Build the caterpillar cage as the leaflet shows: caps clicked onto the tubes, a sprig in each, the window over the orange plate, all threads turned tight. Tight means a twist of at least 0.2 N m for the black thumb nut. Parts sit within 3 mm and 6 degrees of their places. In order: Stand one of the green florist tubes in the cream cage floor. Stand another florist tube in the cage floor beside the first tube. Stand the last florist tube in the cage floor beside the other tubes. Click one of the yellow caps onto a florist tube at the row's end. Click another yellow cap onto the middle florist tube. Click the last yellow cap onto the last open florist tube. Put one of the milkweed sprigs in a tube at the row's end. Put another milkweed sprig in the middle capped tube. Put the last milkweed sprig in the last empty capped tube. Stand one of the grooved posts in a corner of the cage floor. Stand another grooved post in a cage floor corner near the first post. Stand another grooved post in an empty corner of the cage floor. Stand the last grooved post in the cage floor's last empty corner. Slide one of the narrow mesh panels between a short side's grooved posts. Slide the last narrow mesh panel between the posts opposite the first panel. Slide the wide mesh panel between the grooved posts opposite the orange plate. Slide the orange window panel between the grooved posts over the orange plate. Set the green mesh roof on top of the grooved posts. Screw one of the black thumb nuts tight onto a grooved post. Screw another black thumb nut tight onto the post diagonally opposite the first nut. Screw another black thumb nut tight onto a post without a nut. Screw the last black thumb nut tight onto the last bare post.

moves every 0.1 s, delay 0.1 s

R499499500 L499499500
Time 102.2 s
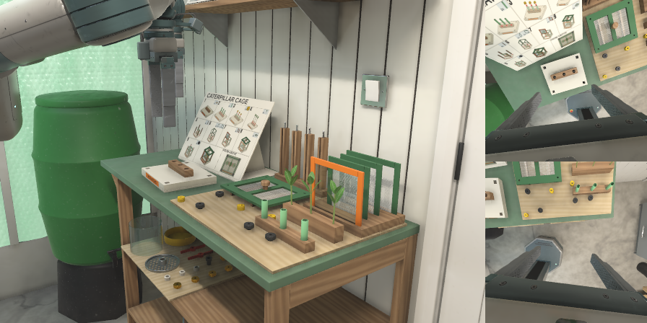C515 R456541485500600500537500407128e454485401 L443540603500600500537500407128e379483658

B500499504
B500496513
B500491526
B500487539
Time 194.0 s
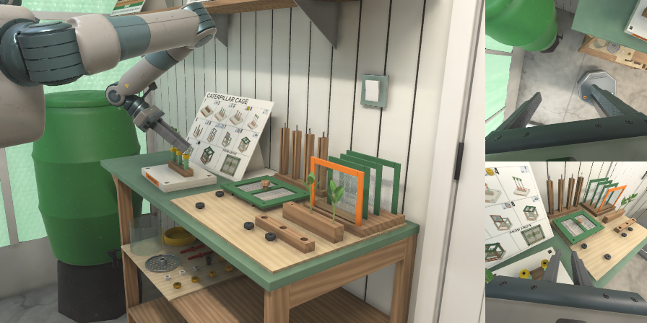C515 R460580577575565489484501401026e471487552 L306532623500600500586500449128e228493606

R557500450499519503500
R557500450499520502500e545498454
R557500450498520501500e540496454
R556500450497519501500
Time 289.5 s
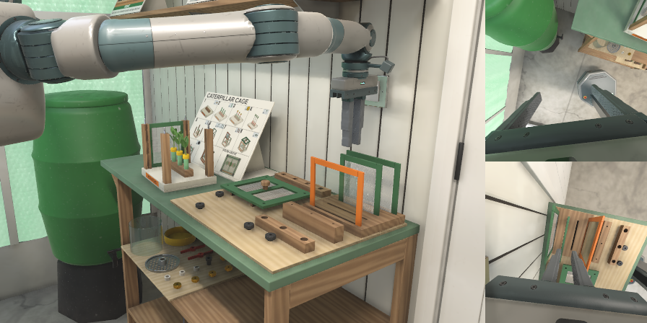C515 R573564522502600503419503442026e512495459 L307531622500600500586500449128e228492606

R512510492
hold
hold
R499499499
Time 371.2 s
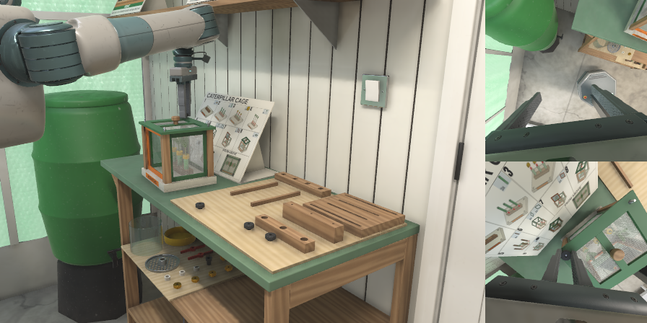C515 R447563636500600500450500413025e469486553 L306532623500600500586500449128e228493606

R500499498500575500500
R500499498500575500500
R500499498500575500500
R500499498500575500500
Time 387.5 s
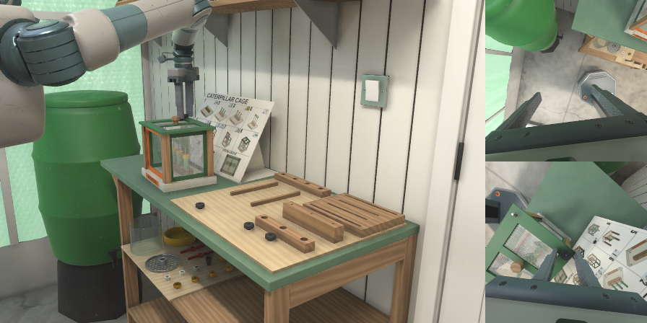C515 R447564636500600500547500588044e463474554 L306532623500600500586500449128e228493606

R500479496500499501500
R502473489500494501500
R505474479500488501500
R509481464500478500500
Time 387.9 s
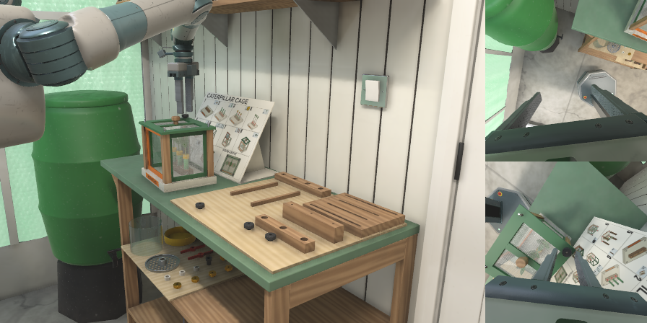C515 R448557633500600500543500590044e465470551 L306532623500600500586500449128e228493606

R513488450500469500500
R516495438500461501500
R518499430500456501500
R518501427500454501500
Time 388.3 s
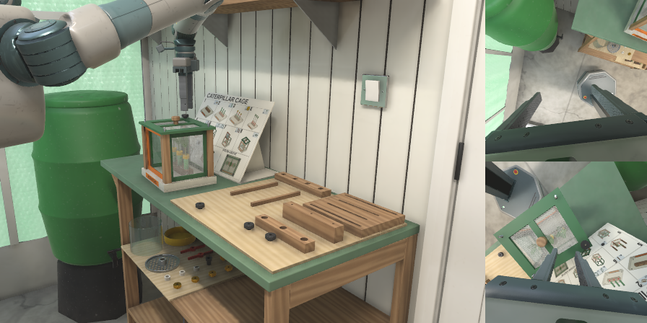C515 R452555616500600500506500600044e478465537 L306532623500600500586500449128e228493606

R518501426500453501500
R518503425500452501500
R518506425500452501500
R518511426500452501500e537512439
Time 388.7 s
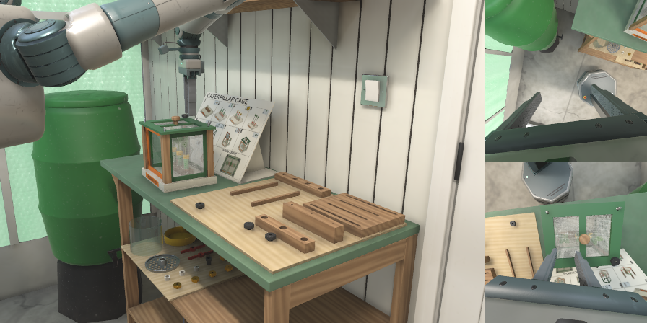C515 R458556593499600501454499589044e493465517 L306532623500600500586500449128e228493606

R517517427500452501500e533515440
R515525430500452500500
R513532432500452500500
R512539436500453499500
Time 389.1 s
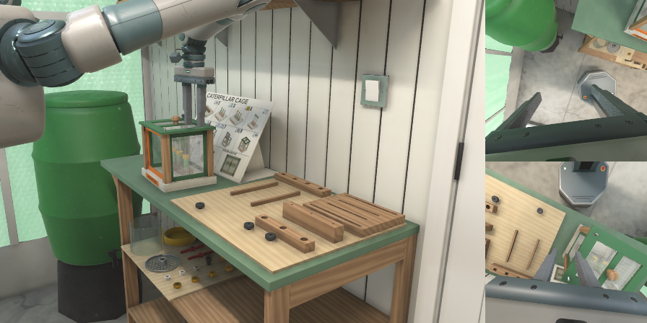C515 R463563570498600501415498553044e504471498 L306532623500600500586500449128e228493606

R511544439500453499500
R509548442500454499500e516531459
R508551444500453499500e514534460
R507552446500453499500e512541461
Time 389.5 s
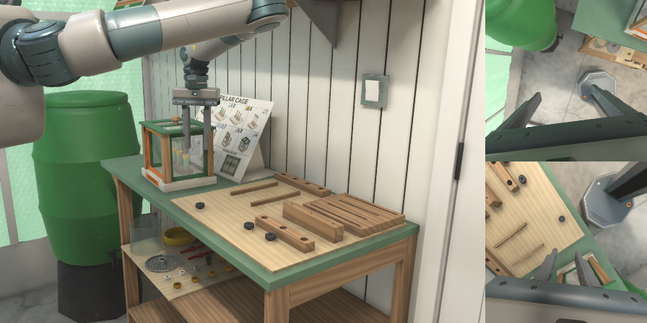C515 R467578552499600501400499503044e510482483 L306532623500600500586500449128e228493606

R507552449500454499500e510543462
R506550455500459500500e507540466
R505546463500465500500e504539472
R503539474500475500500e502533482
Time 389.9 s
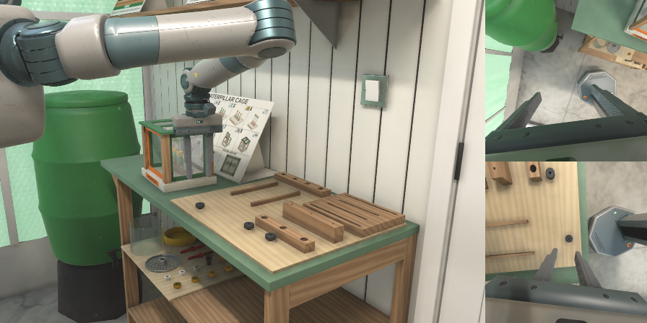C515 R469594537499600500410500457044e513495471 L306532623500600500586500449128e228493606

R502531484500484499500
R501519492
R500509496500497500500
hold
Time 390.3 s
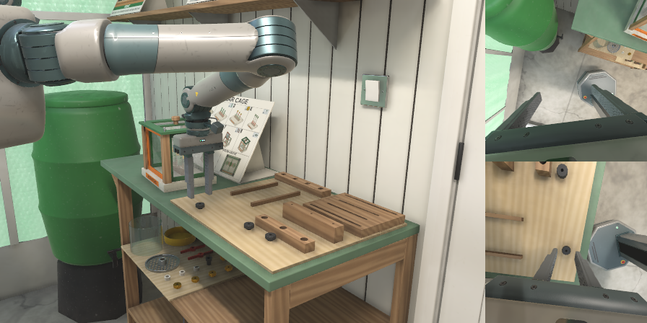C515 R470603533500600500417500444044e513501468 L306532623500600500586500449128e228493606

hold
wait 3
R500499500
R500499501
hold
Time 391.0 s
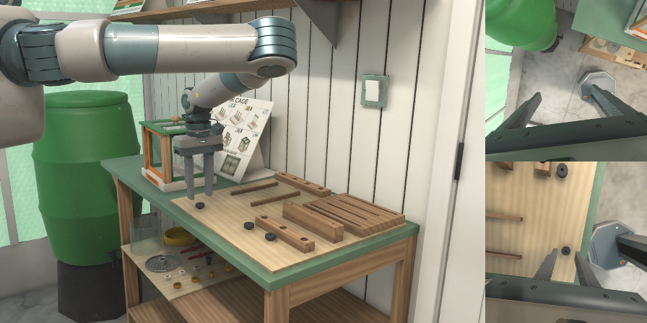C515 R470603533500600500417500445044e513501468 L306532623500600500586500449128e228493606

hold
hold
hold
R499508498
R499516498
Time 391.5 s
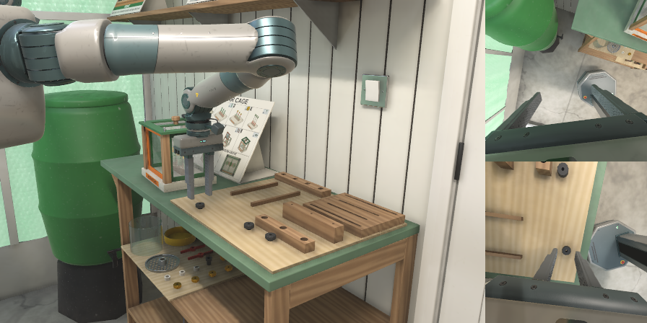C515 R470603533500600500417500444044e513501468 L306532623500600500586500449128e228493606

R499523498
R500522499
R500516499
hold
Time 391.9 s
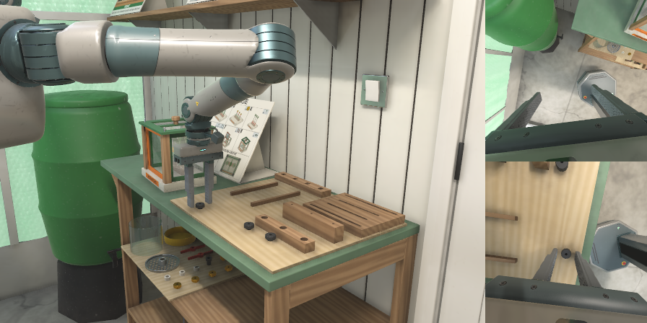C515 R470610533500600500417500445044e513505470 L306532623500600500586500449128e228493606

hold
R499500499500500500460
R500499499500500500460
R500499499500500500466
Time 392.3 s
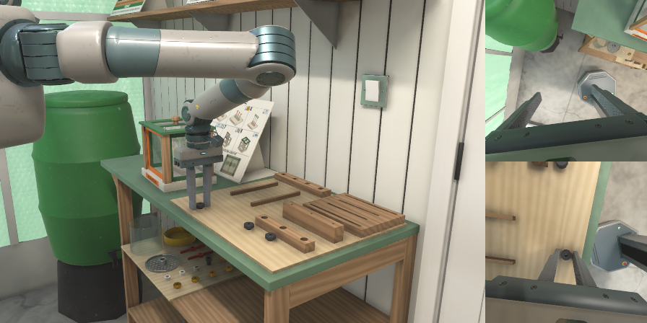C515 R469611533500600500417500445025e513505471 L306532623500600500586500449128e228493606

hold
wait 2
R499489499500499500500
R498478501500496500500e500487499
R495464506500486500500e499479505
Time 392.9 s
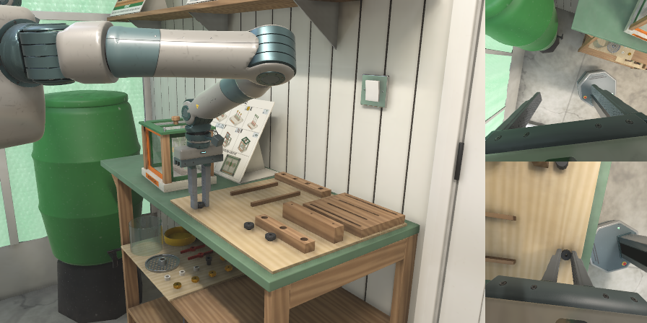C515 R469608533499600500417500444025e513504470 L306532623500600500586500449128e228493606

R492457512499474500500
R489457517499464501500
R486459521499457501500
R485462523499454501500e496474529
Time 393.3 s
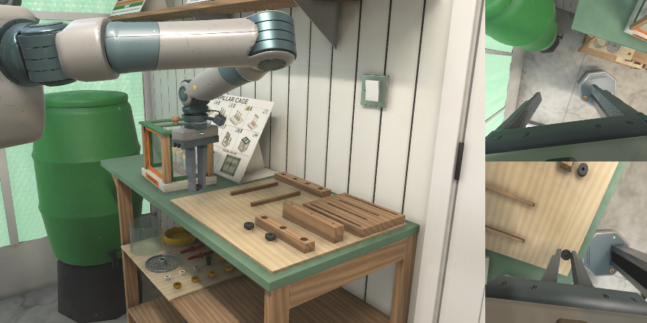C515 R466595538499600499441499419025e513496474 L306532623500600500586500449128e228493606

R483463524499453501500e494473533
R483463524500453501500e492474533
R482463525500453501500e492475531
R482463526501453501500e491476530
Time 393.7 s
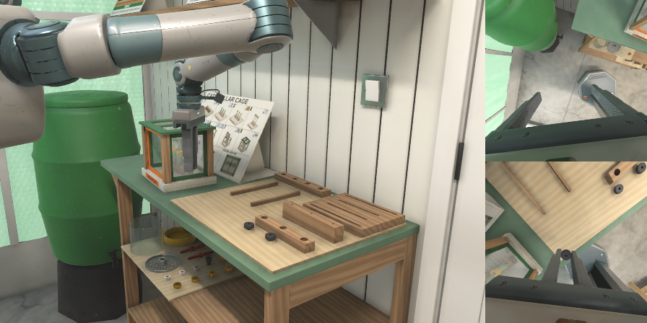C515 R461583546499600498490498401025e511488484 L306532623500600500586500449128e228493606

R481463527501453500500
R481463527501452500500
R481464527501452500500
R481466528500452501500
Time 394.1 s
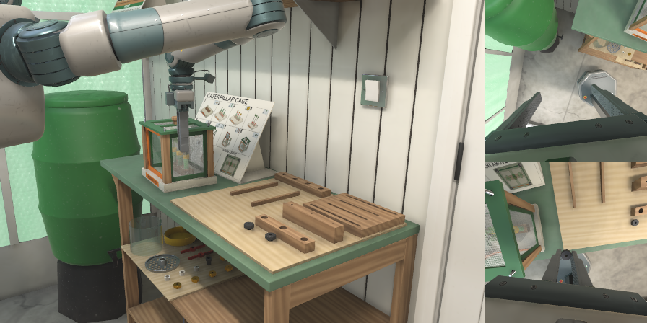C515 R455572555500600499542499409025e507480493 L306532623500600500586500449128e228493606

R480468528500453501500e487481530
R479469529501453501500
R479470529501453500500
R478472530501453500500
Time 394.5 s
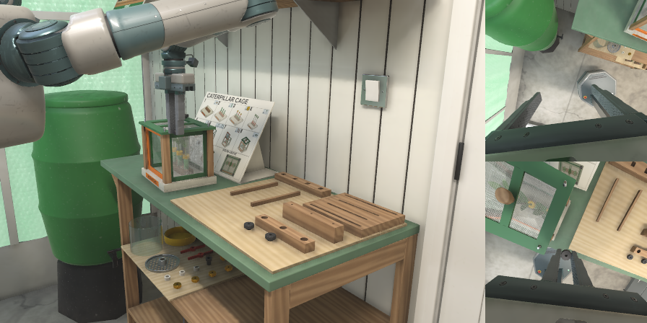C515 R448562565500600499582500443025e503475503 L306532623500600500586500449128e228493606

R478475531501453500500e484491533
R480480530501457501500e484495532
R482487527501462501500e486497528
R486498520501471500500
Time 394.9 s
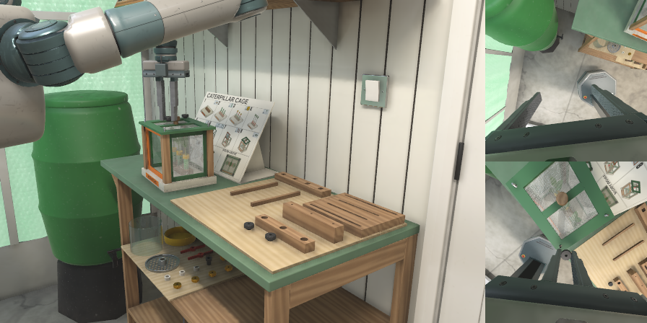C515 R442555575500600499599500488025e498472513 L306532623500600500586500449128e228493606

R490507513501480500500
R494509507501489500500
hold
hold
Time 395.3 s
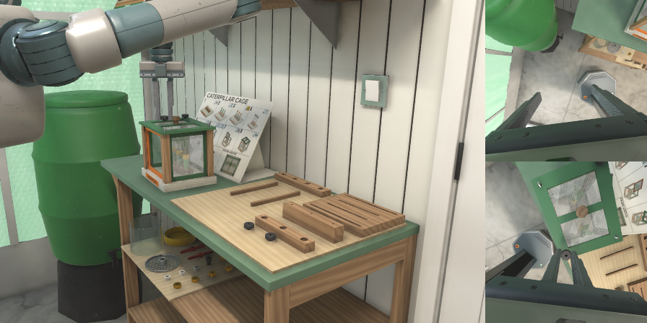C515 R439557579500600500600500506025e496474518 L306532623500600500586500449128e228493606

hold
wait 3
R501499497
hold
R501499497
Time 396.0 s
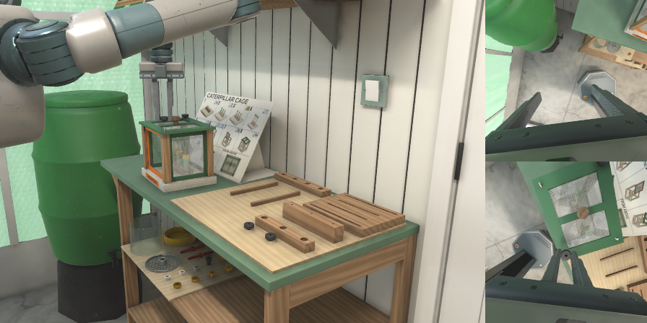C515 R439557579500600500600500506025e496474517 L306532623500600500586500449128e228493606

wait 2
R501500498
R501501497
R501502495
R501503493
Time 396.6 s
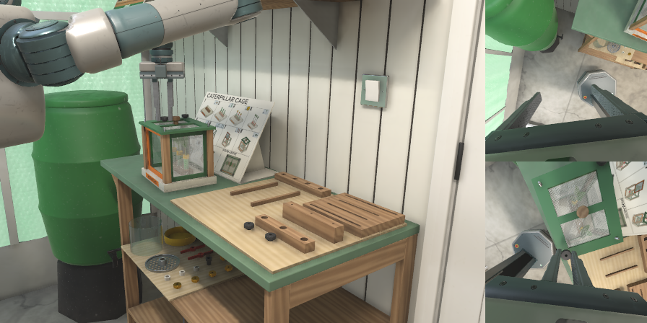C515 R439557578500600500600500506025e497474517 L306532623500600500586500449128e228493606

R501504492
R501504492
R501505493
R501505494
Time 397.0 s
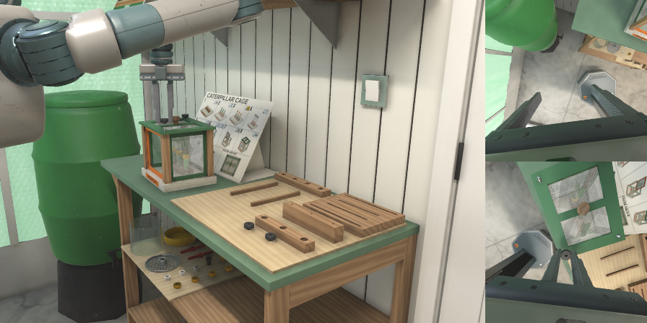C515 R439558576500600500600500506025e498475516 L306532623500600500586500449128e228493606

R500505495
R500504496
R500504497
R501505498
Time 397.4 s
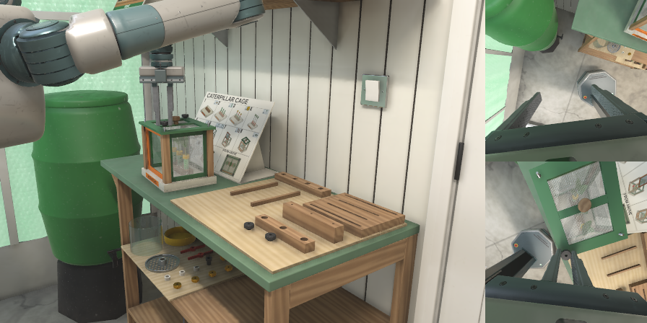C515 R439560575500600500600500506025e498476516 L306532623500600500586500449128e228493606

R501506499
R501507499
R500506499
R500504498
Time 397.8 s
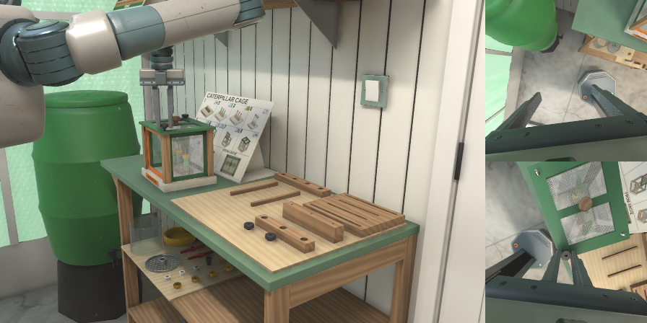C515 R439562575500600500600500506025e498478516 L306532623500600500586500449128e228493606

hold
hold
R501500498500521500500e498496501
R501500499500543500500
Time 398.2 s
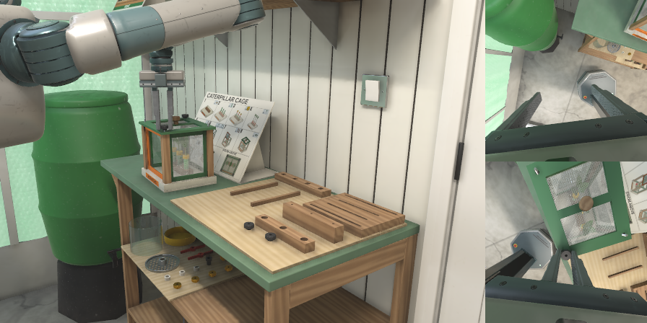C515 R439563575500600500600500506025e498477516 L306532623500600500586500449128e228493606

R501500499500561500500
R500500499500567500500e497493502
R500500498500569500500
R500500498500569500500e496489501
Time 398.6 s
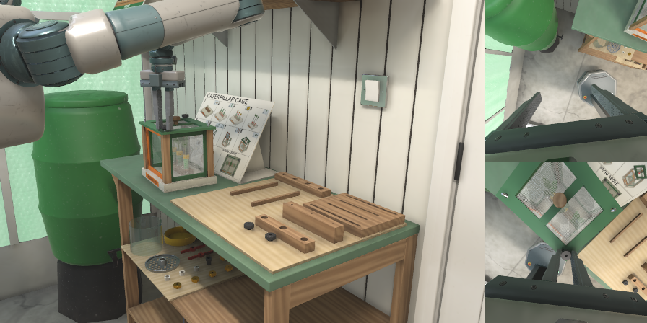C515 R439563575500600500584500446025e497475516 L306532623500600500586500449128e228493606

R501500498500569500500
R501500498500569500500
R501500498500570500500e495489502
R501500498500570500500
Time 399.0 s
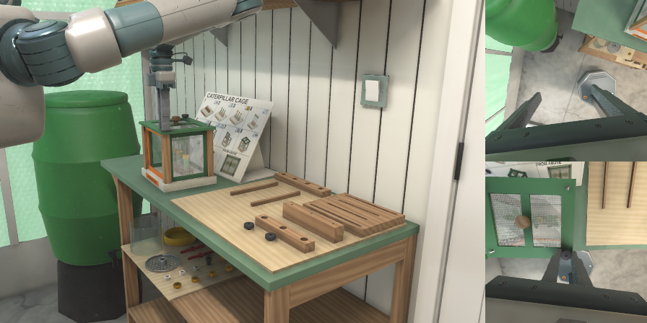C515 R439563575499600500522500403025e496472516 L306532623500600500586500449128e228493606

R501500498500570499500
R501500498499569500500e492487504
R500500499499569500500
R500500499500569500500
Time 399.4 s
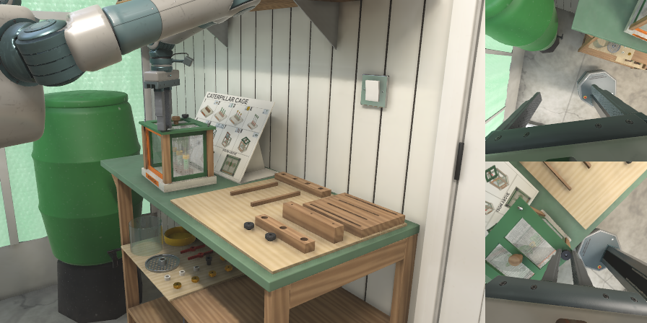C515 R439563575500600500447500415025e494467516 L306532623500600500586500449128e228493606

R500500499500569500500
R501500498500569500500e492487503
R501500498500570500500
R501500498500570500500
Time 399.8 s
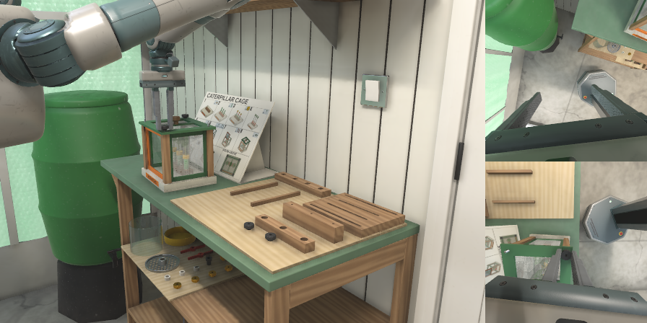C515 R439563575500600500403500476025e492463517 L306532623500600500586500449128e228493606

R500500498500570499500
R500500498500569499500e490486504
R500500498499569499500
R501500498499569500500e488483505
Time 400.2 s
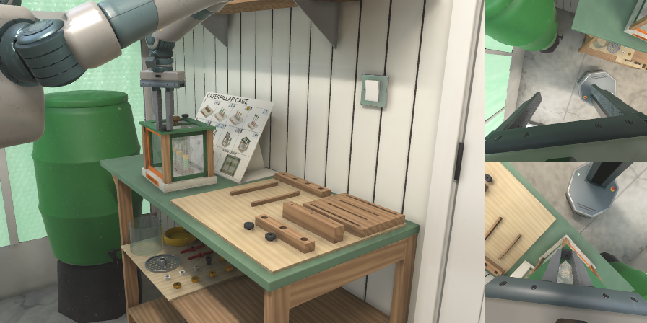C515 R439563575500600500414500551025e490458517 L306532623500600500586500449128e228493606

R501500498499569500500
R501500498500569500500
R501500498500570499500
R501500498499566499500e484482506
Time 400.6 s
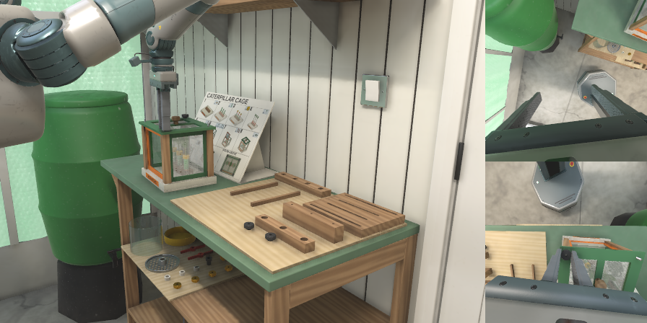C515 R439563575499600500473499596025e486453518 L306532623500600500586500449128e228493606

R500500498499548500500
R500500499499527500500
hold
hold
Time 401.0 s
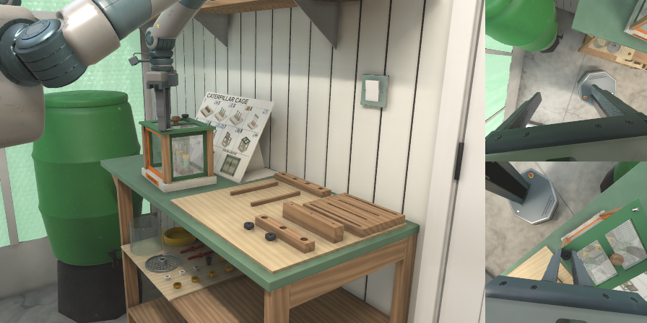C515 R439563575500600500524500597025e483449519 L306532623500600500586500449128e228493606

hold
hold
R500500498500500500510
R500500498500500500509
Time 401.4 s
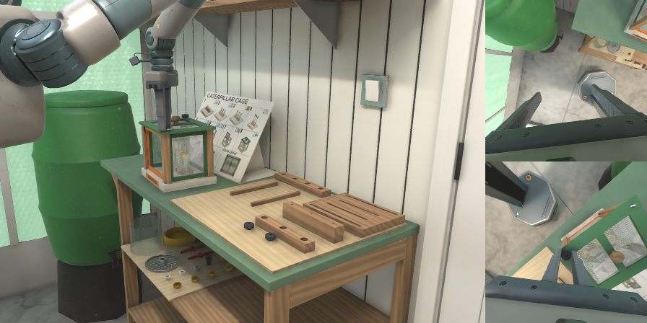C515 R439563576500600500525500597027e483449519 L306532623500600500586500449128e228493606

hold
hold
R500499498500487500500e510514500
R500499498500465500500
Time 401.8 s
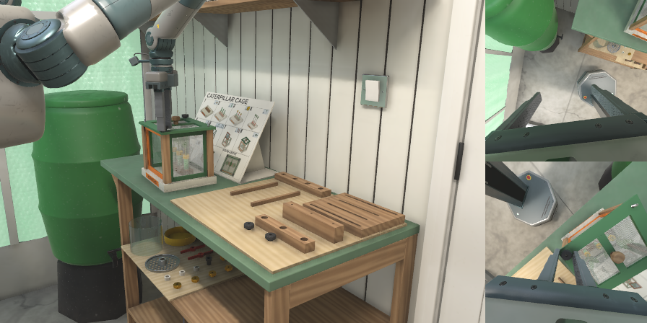C515 R439563575500600500523500597034e483449519 L306532623500600500586500449128e228493606

R501499498500444500500
R502499499500431500500
R501499499500427500500
R500499499500426500500
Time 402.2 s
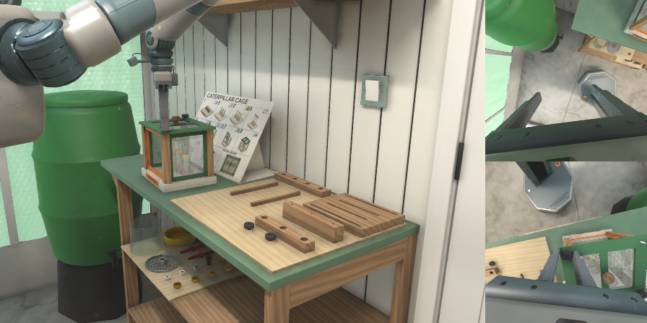C515 R439563575500600500457501591034e489457518 L306532623500600500586500449128e228493606

R500500499501425500500e511520499
R500500498500425501500
R501500498500425501500
R500499498500425501500e507516499
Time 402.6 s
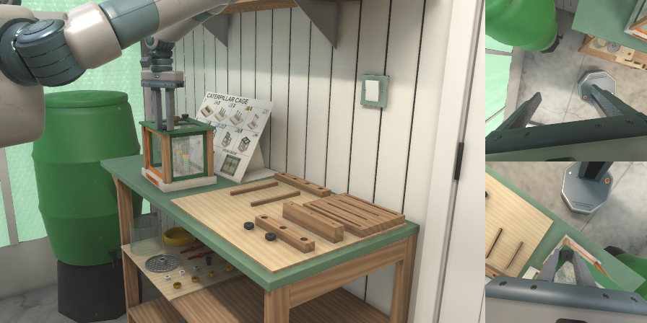C515 R439563575500600500404500529034e492463517 L306532623500600500586500449128e228493606

R500499499501425500500
R500499499501425500500
R500499499500425500500e506515501
R501500498500425500500
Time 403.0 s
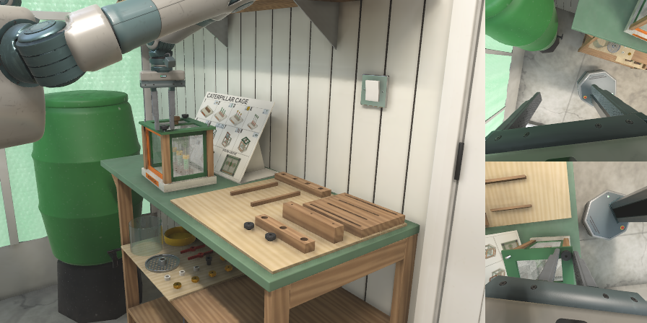C515 R439563575500600500414500448034e495468517 L306532623500600500586500449128e228493606

R501500498500425500500e505512500
R500500498500425500500
R500499498500425500500
R500499499500425500500e504512501
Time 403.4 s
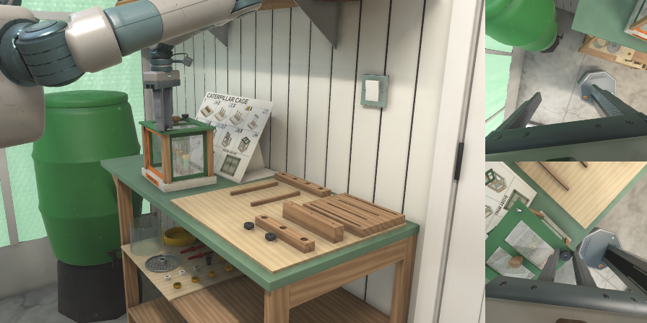C515 R439563575500600500481500402034e496472516 L306532623500600500586500449128e228493606

R500499499500426500500
R501500499500426500500e503510501
R500500498500425500500
R501500498500425500500e503510500
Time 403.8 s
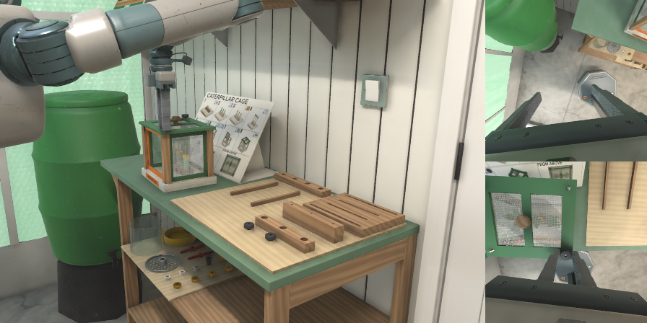C515 R439563575500600500560500420034e497476516 L306532623500600500586500449128e228493606

R500499498500425500500
R501499499500425500500
R500499499500425500500e502509501
R501500499500425500500
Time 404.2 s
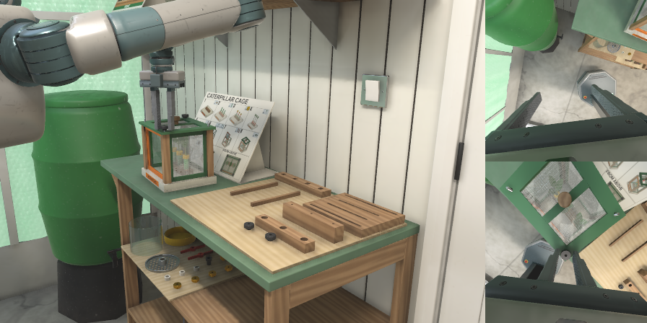C515 R439563575500600500600500491034e499479516 L306532623500600500586500449128e228493606

R500499499500438500500
R500499498500460500500
R500499498500481500500
hold
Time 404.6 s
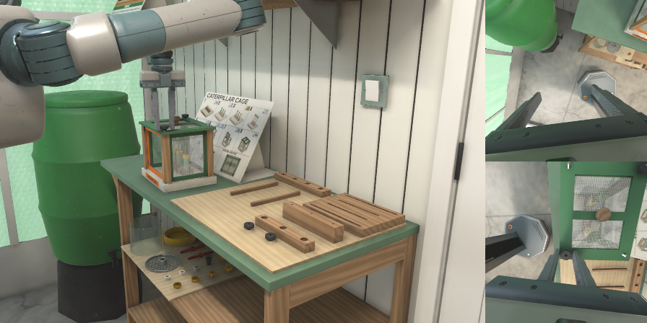C515 R439563575500600500590500544034e499481516 L306532623500600500586500449128e228493606

R500499498500499500466
hold
hold
hold
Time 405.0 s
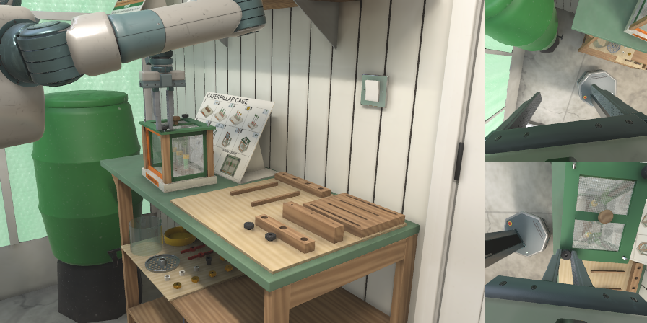C515 R439563575500600500589500545024e499481516 L306532623500600500586500449128e228493606

R501500499500512500500
R501500499500534500500e498494501
R501500499500556500500
R500500498500569500500
R500500498500573500500e497491501
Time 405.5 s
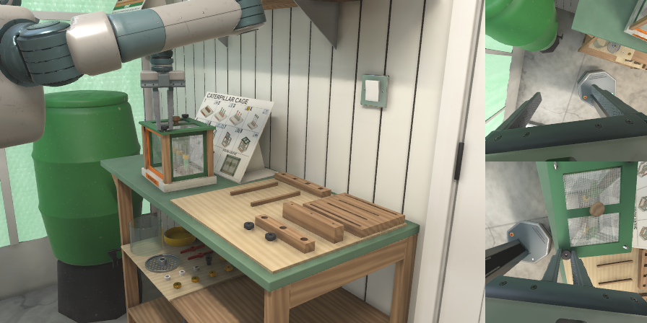C515 R439563575500600500600500509024e499479516 L306532623500600500586500449128e228493606

R501500498500574499500
R501500499500575499500
R501500499500575500500e496491502
R501500498500575499500
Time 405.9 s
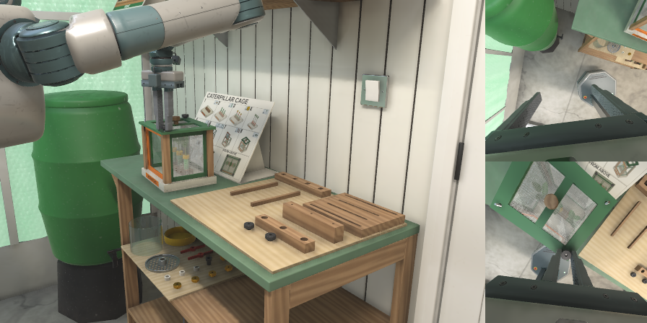C515 R439563575500600500574500433024e498476516 L306532623500600500586500449128e228493606

R501500498500575499500
R501500498500575499500e495489502
R501500498500575500500
R501500498500575500500e494487502
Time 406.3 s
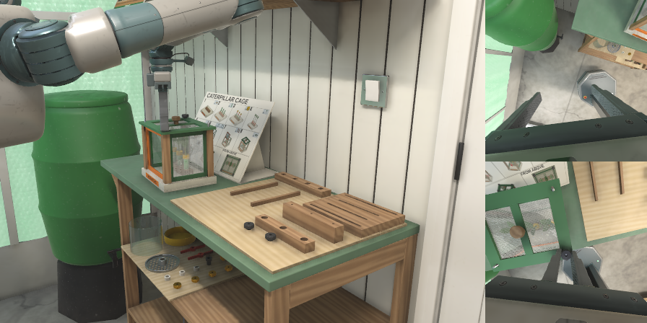C515 R439563575500600500499500400024e496473516 L306532623500600500586500449128e228493606

R501500498499575500500
R501500498499575500500
R501500498499575500500e494488503
R500500498500575500500
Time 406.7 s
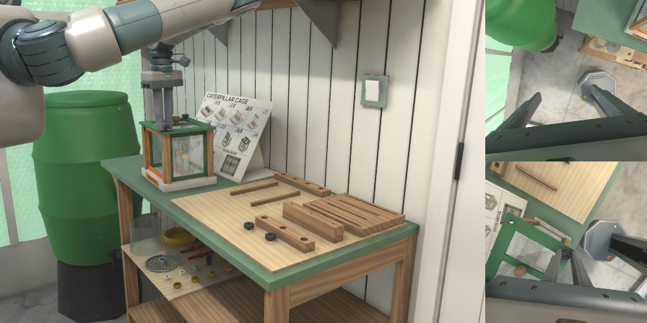C515 R439563576500600500425500433024e495469516 L306532623500600500586500449128e228493606

R500500498500575500500
R500500498500575500500e492486503
R500500498499575500500
R500500498500575500500
